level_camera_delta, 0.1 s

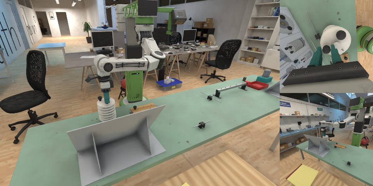R -196 421 741, 0 100 0, -29 0 96, 31. Base. Camera 616, 0 45 89, 100 0 0

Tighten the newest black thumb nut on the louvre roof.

R500500500500498500470 B500500500
